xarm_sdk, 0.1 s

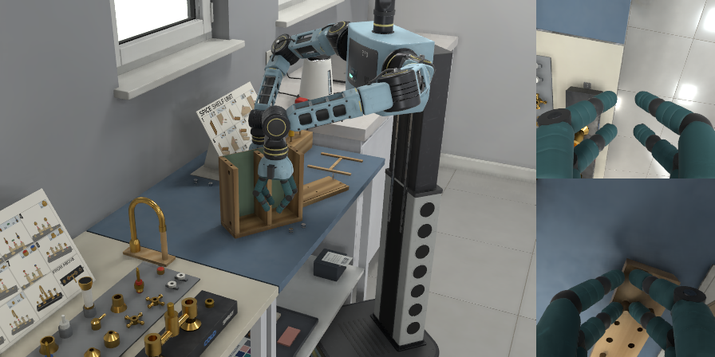R 354 -303 857, -1 0 -100, 89 -46 0, 3, tips 19 -9 131, 19 11 131, -19 11 131, -19 -11 131. L 538 392 1113, 0 0 -100, -81 59 0, 16, tips 19 16 131, 19 -16 131, -19 -16 131, -19 16 131. Base. Camera 1010 1743 1869, -29 -86 -43, -95 32 0
right.set_servo_cartesian([354.0, -303.3, 857.0, -179.8, 0.3, 62.9])
right.set_gripper_position(25)
right.move_thumb(18.6, -8.5, 131.3)
right.move_index(18.6, 10.9, 131.3)
right.move_middle(-18.6, 10.7, 131.5)
right.move_ring(-18.6, -10.7, 131.5)
left.set_servo_cartesian([537.6, 391.6, 1112.9, -179.9, 0.3, -126.0])
left.set_gripper_position(120)
left.move_thumb(18.6, 16.2, 131.0)
left.move_index(18.6, -15.8, 131.0)
left.move_middle(-18.6, -16.3, 130.7)
left.move_ring(-18.6, 15.9, 130.5)
base.move(0.0, 0.0, 0.0)

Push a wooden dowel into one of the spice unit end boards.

right.set_servo_cartesian([354.0, -302.9, 858.5, -179.8, 0.3, 62.9])
right.set_gripper_position(1)
right.move_thumb(18.6, -5.3, 131.3)
right.move_index(18.6, 4.9, 131.3)
right.move_middle(-18.6, 10.3, 131.1)
right.move_ring(-18.6, -10.3, 131.1)
left.set_servo_cartesian([537.6, 391.6, 1113.0, -179.9, 0.4, -126.0])
left.set_gripper_position(118)
left.move_index(18.6, -15.7, 130.2)
left.move_ring(-18.6, 15.6, 130.4)
base.move(0.1, 0.0, 0.0)
